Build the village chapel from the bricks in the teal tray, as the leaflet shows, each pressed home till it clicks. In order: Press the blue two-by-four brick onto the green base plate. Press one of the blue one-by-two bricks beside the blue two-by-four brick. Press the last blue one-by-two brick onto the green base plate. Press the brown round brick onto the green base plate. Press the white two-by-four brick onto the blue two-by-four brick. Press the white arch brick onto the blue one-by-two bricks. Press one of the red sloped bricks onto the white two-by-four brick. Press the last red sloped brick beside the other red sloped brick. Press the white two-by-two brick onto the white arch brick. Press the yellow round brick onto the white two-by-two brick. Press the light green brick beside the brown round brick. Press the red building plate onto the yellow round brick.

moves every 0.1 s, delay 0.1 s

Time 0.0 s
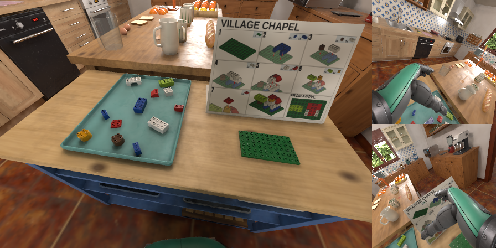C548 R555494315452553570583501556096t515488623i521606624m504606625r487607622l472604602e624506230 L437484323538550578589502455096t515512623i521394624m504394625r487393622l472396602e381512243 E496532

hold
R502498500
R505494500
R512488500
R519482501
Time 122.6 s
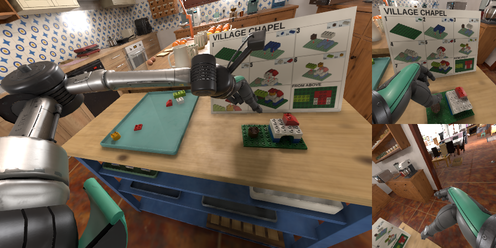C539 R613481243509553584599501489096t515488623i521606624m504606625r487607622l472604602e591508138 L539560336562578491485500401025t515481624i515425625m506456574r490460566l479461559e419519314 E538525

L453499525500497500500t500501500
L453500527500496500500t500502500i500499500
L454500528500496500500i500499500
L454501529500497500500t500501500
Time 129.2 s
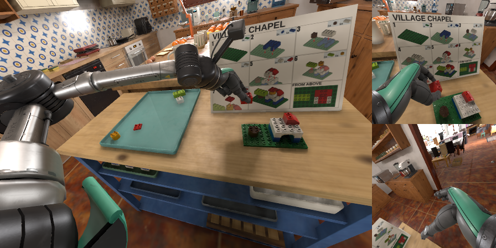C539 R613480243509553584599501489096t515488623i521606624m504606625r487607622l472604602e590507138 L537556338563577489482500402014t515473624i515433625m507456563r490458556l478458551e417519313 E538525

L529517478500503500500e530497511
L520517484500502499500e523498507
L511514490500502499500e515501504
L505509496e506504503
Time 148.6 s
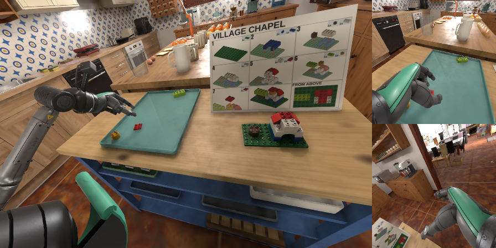C539 R613480243509553584599501489096t515488623i521606624m504606625r487607622l472604602e590507138 L434561355556580522537500407027t515483624i515424625m506457574r490459566l478461560e384565254 E538525

L451510488499510501500e500499478
L455511488500510501500e503504486
L463512490500508501500e504507492
L473511493500506501500
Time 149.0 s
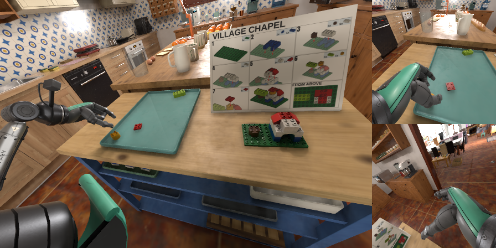C539 R613480243509553584599501489096t515488623i521606624m504606625r487607622l472604602e590507138 L413565349558581513522500403027t515483624i515424625m506457574r490459566l478461560e385566244 E538525

L484508496500504501500
L492504498
L497501499499501500500
hold
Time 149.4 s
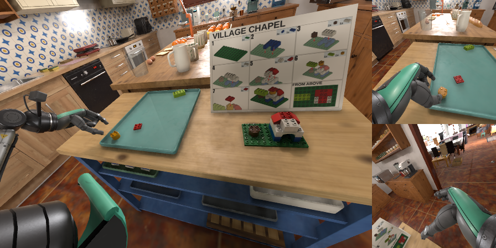C539 R613480243509553584599501489096t515488623i521606624m504606625r487607622l472604602e590507138 L404569347558581510516501401027t515483624i515424625m506457574r490459566l478461560e385568242 E538525

hold
hold
L504503499
L508506498
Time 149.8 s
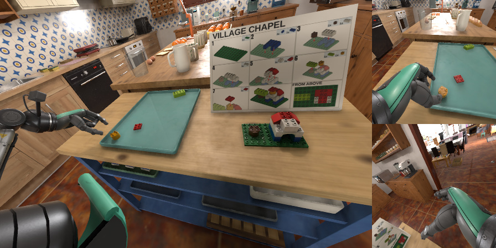C539 R613480243509553584599501489096t515488623i521606624m504606625r487607622l472604602e590507138 L404569347558581509516500401027t515483624i515424625m506457574r490459566l478461560e385567243 E538525

L511511498
L513515498e494482483
L510516498e487462479
L505515498t500497500i500503500e488462482
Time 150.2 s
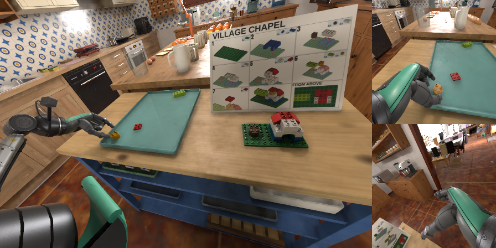C539 R613480243509553584599501489096t515488623i521606624m504606625r487607622l472604602e590507138 L410575346558581509515500401027t515483624i515424625m506457574r490459566l478461560e383560237 E538525

L502511499e493477491
L501507500t501489499i501510499m500500498r500500499l500500498e498491496
L500503500501500500500t500500501i500501500m500500501r500500501l501500500e500498498
Lt500492499i500509499m500500499r500500499l501500499e500500499
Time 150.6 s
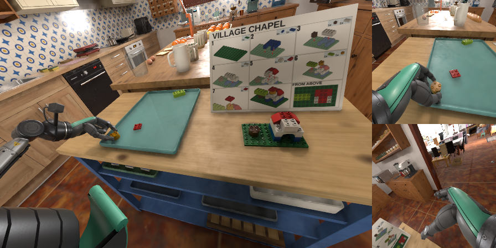C539 R613480243509553584599501489096t515488623i521606624m504606625r487607622l472604602e590507138 L410578346558581509516500401017t515476624i516430625m506457573r490460565l478461559e381554234 E538525

Lt500502500i499498500m500500501r500500501l500500501
Lt500499500i499500500
Lt501493499i501507499r500500499
Lt501483496i502517496m500500497r500500497l501499498
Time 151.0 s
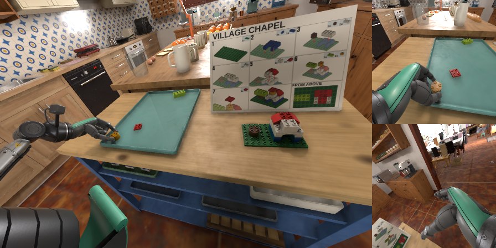C539 R613480243509553584599501489096t515488623i521606624m504606625r487607622l472604602e590507138 L410579346558581509515500401017t515476624i515430625m506457574r490460566l478461560e382554234 E538525

Lt502476493i503523493
Lm500500497r500500497l501499497
Lt502476493i503523493m500500497r500500497
Lm500500497r500500497l500500498
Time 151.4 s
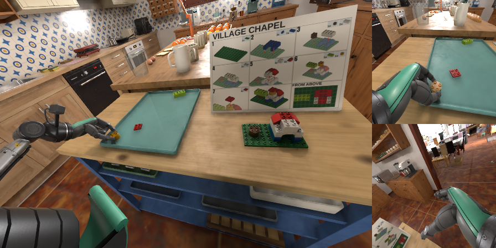C539 R613480243509553584599501489096t515488623i521606624m504606625r487607622l472604602e590507138 L410579346558581509516500401013t515474624i515433625m506457570r490460562l479460557e382554234 E538525

Li504523492m500500497r500500497l500500498
hold
L500499500m500500497r500499497l500499498
L501495500
L503490501m500499497l500499498
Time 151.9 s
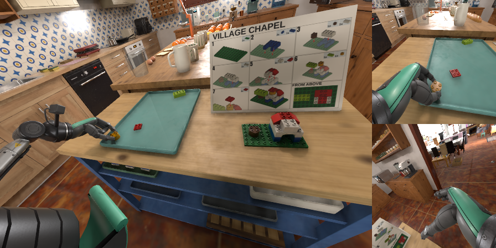C539 R613480243509553584599501489096t515488623i521606624m504606625r487607622l472604602e590507138 L410578346558581509516500401013t515474624i515433625m506457565r490459558l478459553e382554234 E538525

L509482502500499500500r500499498l500499498
L517475503500497500500
L528471505500497500500e495488509
L537471507500496500500e495489516
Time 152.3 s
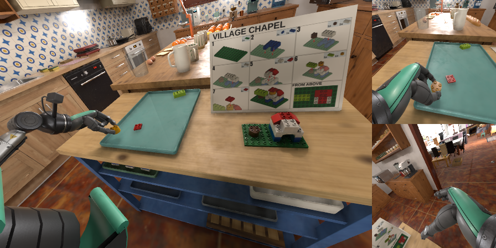C539 R613480243509553584599501489096t515488623i521606624m504606625r487607622l472604602e590507138 L416570347557581511518500402014t515474624i515433625m506456563r490458556l478458551e380551235 E538525

L545474508500496500500
L549479508500496500500
L552482508500496499500e496487531
L553485507500495499500e498489536
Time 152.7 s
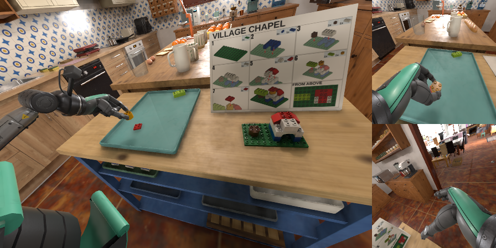C539 R613480243509553584599501489096t515488623i521606624m504606625r487607622l472604602e590507138 L435559350556581514524500403014t515474624i515433625m506456563r490458556l478458551e378544244 E538525

L553487506501495499500e501489540
L554490504501496500500
L554490502500496500500
L554492500500495499500
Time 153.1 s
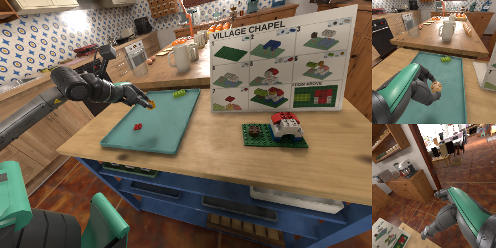C539 R613480243509553584599501489096t515488623i521606624m504606625r487607622l472604602e590507138 L458554353555581518530501405014t515474624i515433625m506456563r490458556l478458551e378539261 E538525

L555493498500495499500
L555494495500495500500
L555494493501496500500
L554495490500496500500
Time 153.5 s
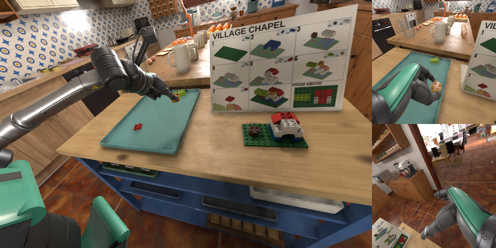C539 R613480243509553584599501489096t515488623i521606624m504606625r487607622l472604602e590507138 L482551352554581522537500407014t515474624i515433625m506456563r490458556l478458551e386534284 E538525

L553496487500495500500
L553497484500495500500e550491548
L553498482500496499500
L552498480500496500500
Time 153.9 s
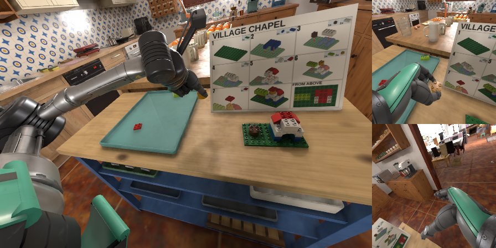C539 R613480243509553584599501489096t515488623i521606624m504606625r487607622l472604602e590507138 L505549346553581526544500410014t515474624i515433625m506456563r490458556l478458551e405530306 E538525

L550500477500496500500
L549501474500496500500
L549502473500496500500e563491516
L549504472500496500500e562482508
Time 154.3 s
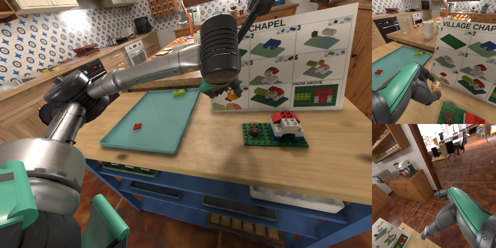C539 R613480243509553584599501489096t515488623i521606624m504606625r487607622l472604602e590507138 L527549336551581529549500413014t515474624i515433625m506456563r490458556l478458551e431526319 E538525

L548506471500496500500e562472499
L545508471500496500500e558468492
L541511473500496500500e553471487
L535515476500497500500e546474484
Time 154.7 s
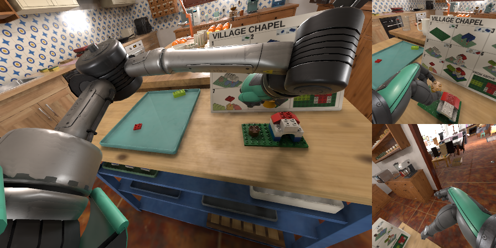C539 R613480243509553584599501489096t515488623i521606624m504606625r487607622l472604602e590507138 L547553324548581533555501417014t515474624i515433625m506456563r490458556l478458551e458516320 E538525

L524516483500498499500e531480485
L514514489e520488489
L507509495499500500500e510491493
L502505498e503493496
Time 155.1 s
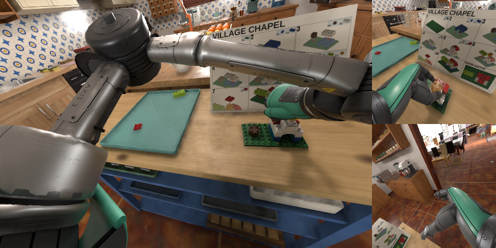C539 R613480243509553584599501489096t515488623i521606624m504606625r487607622l472604602e590507138 L557559317548581535558501418014t515474624i515433625m506456563r490458556l478458551e473508314 E538525

L500501500500500500500
hold
hold
hold
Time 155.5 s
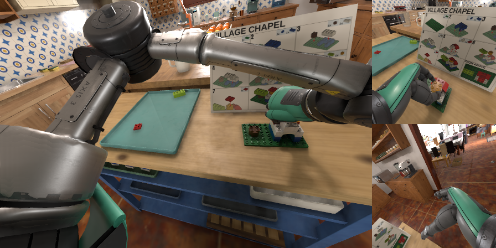C539 R613480243509553584599501489096t515488623i521606624m504606625r487607622l472604602e590507138 L557560317548581534558501418014t515474624i515433625m506456563r490458556l478458551e474506312 E538525

hold
L499503501500499500500
L499506502500498500500
L500507502
L500506501
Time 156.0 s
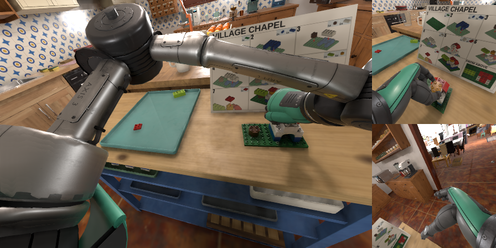C539 R613480243509553584599501489096t515488623i521606624m504606625r487607622l472604602e590507138 L557562318547581535559501419014t515474624i515433625m506456563r490458556l478458551e475507313 E538525

L500504499
L500502498
L499502499
hold
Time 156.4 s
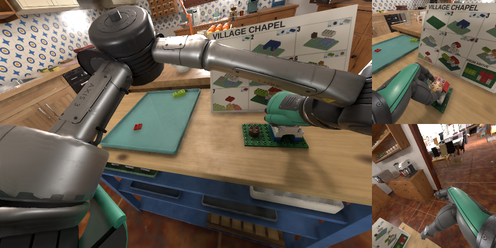C539 R613480243509553584599501489096t515488623i521606624m504606625r487607622l472604602e590507138 L557563318547581535559501420014t516474624i515433625m506456563r490458556l478458551e475507313 E538525

L499503501t500477492m500499499r499499500
hold
L501503501
hold
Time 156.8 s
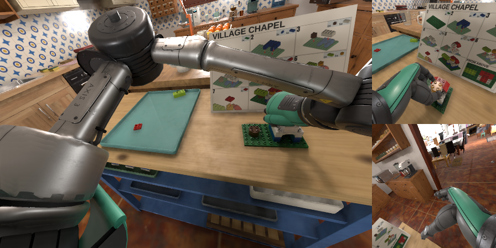C539 R613480243509553584599501489096t515488623i521606624m504606625r487607622l472604602e590507138 L557563318547581535559500419014t517473624i515433625m506455562r490457556l478458551e475508313 E538525

L500505500
L499507499
L499510499t498478493
L500513500
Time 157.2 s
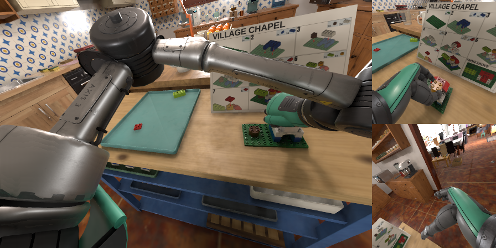C539 R613480243509553584599501489096t515488623i521606624m504606625r487607622l472604602e590507138 L557564318548580536559500419013t518473624i515433625m506455562r490457556l478458551e475508313 E538525

L500514500
Lt499478493
hold
hold
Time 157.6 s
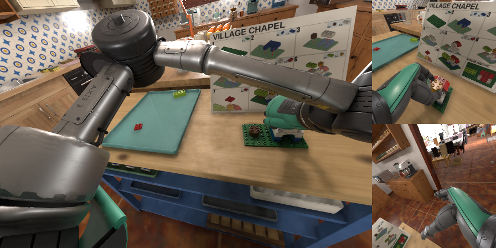C539 R613480243509553584599501489096t515488623i521606624m504606625r487607622l472604602e591507138 L557565318548580536559501419013t520473624i515433625m506455562r490457556l478458551e476509314 E538525

hold
L500503501t498476492i504525491
L500496501t498474491i504526490
L501495500i503527490
L500496498500501500500
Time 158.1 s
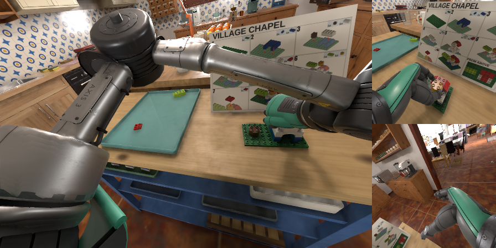C539 R613480243509553584599501489096t515488623i521606624m504606625r487607622l472604602e590507138 L557564318547581535559500419014t519473624i516433625m506455562r490457556l478458551e475508313 E538525

L500498497
L500499498t502473490
L500500499
L498501500
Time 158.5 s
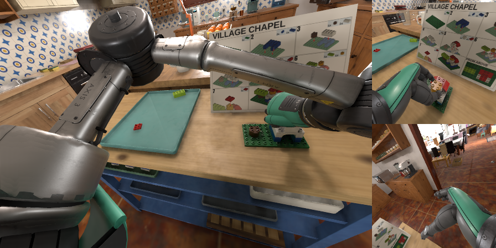C539 R613480243509553584599501489096t515488623i521606624m504606625r487607622l472604602e590507138 L557564317548581535558500419014t517473624i515433625m506455562r490457556l478458551e475508313 E538525

L498501501
L499500503
L501501502
L502501501
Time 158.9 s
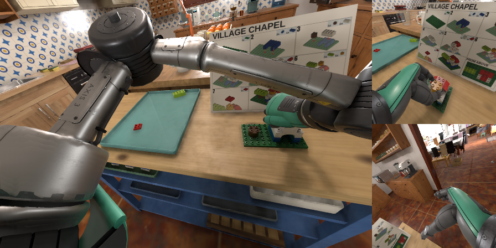C539 R613480243509553584599501489096t515488623i521606624m504606625r487607622l472604602e590507138 L556564318548581535558501419014t517473624i515433625m506455562r490457556l478458551e474508313 E538525

L501503499
L500506498t503473490i505526490
L499509498
L500511499
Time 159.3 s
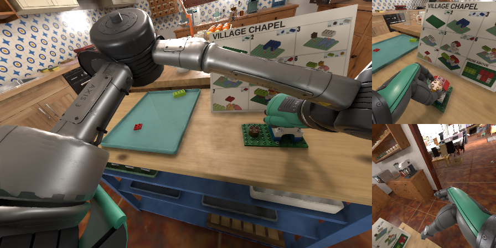C539 R613480243509553584599501489096t515488623i521606624m504606625r487607622l472604602e590507138 L557564318548581535559501419013t518472624i515433625m506455562r490457556l478458551e475508313 E538525

L500510500
L501510500
hold
hold
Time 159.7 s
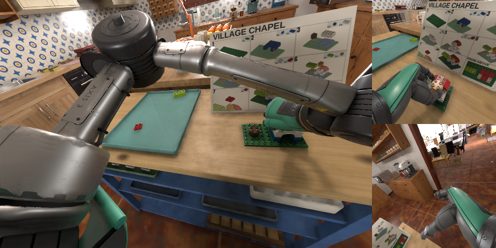C539 R613480243509553584599501489096t515488623i521606624m504606625r487607622l472604602e591507138 L557566318548580536559501419013t520472624i517432625m506455562r490457556l478458551e475509314 E538525

Lt498474491i502527490
hold
L501507501
L501501501
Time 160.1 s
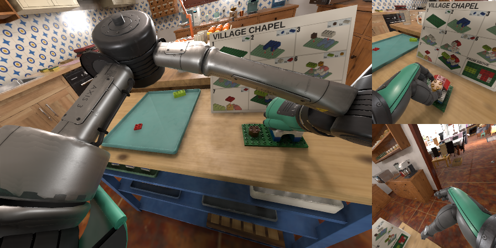C539 R613480243509553584599501489096t515488623i521606624m504606625r487607622l472604602e591507138 L557566318548580536558501419013t519472624i515433625m506455562r490457556l478458551e475509314 E538525

L501495501
L500494501
L500495501
L500497499
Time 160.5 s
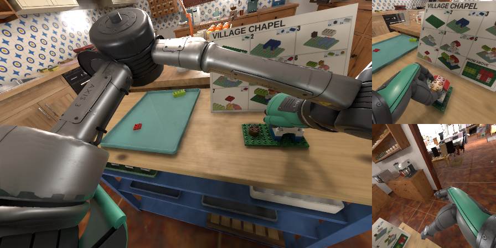C539 R613480243509553584599501489096t515488623i521606624m504606625r487607622l472604602e590507138 L557564317548581535558501419013t518473624i515433625m506455562r490457556l478458551e474508313 E538525

L500499498500501500500
L499501499
L498501500
L498500502
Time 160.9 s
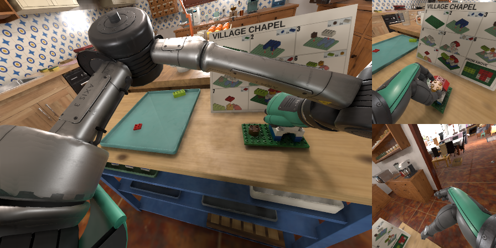C539 R613480243509553584599501489096t515488623i521606624m504606625r487607622l472604602e590507138 L557564317548581534558501418013t518473624i515433625m506455562r490457556l478458551e474508313 E538525

L499500503
L501500502
L502501500
L501503498
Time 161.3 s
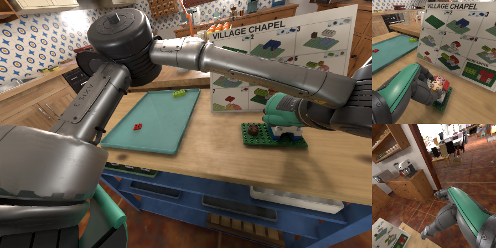C539 R613480243509553584599501489096t515488623i521606624m504606625r487607622l472604602e590507138 L557564318548581534558500418013t518473624i515433625m506455562r490457556l478458551e474508313 E538525

L499505498
L499507499
L499509500
L499509500
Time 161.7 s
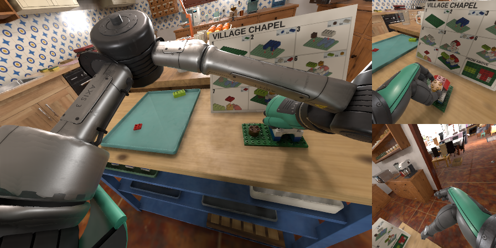C539 R613480243509553584599501489096t515488623i521606624m504606625r487607622l472604602e590507138 L557565318548580535558501418013t518473624i515433625m506455562r490457556l478458551e475509314 E538525

L500509500
hold
hold
L500501500
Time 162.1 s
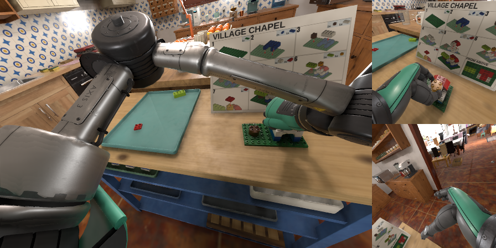C539 R613480243509553584599501489096t515488623i521606624m504606625r487607622l472604602e591507138 L557566318549580535558501418013t519473624i515433625m506455562r490457556l478458551e475509314 E538525

L500494501
L500494501t501473491
L499495501
L499497499
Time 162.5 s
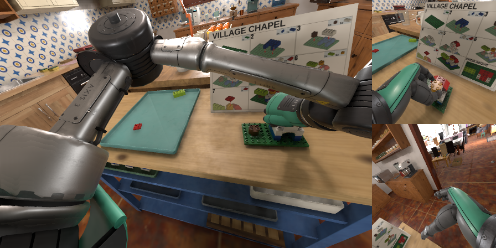C539 R613480243509553584599501489096t515488623i521606624m504606625r487607622l472604602e590507138 L557564318548581534558501418013t518473624i515433625m506455562r490457556l478458551e474508313 E538525

L500499498
L500501499
L498501500
L498500502
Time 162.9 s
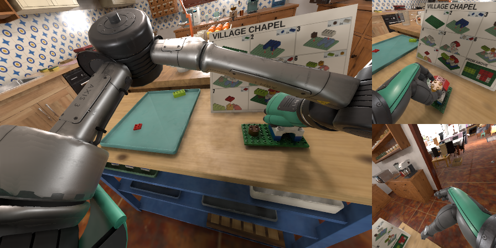C539 R613480243509553584599501489096t515488623i521606624m504606625r487607622l472604602e590507138 L556564318548581534558501418013t518473624i515433625m506455562r490457556l478458551e474508313 E538525

L499500503
L501500502
L503501500
L502503498
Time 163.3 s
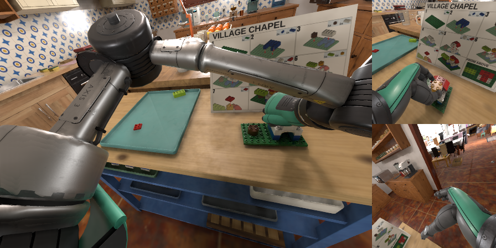C539 R613480243509553584599501489096t515488623i521606624m504606625r487607622l472604602e590507138 L557564318548581534558500418013t518473624i515433625m506455562r490457556l478458551e474508314 E538525

L499505498
L498507499t503473490i505526491
L499509500
L499509500
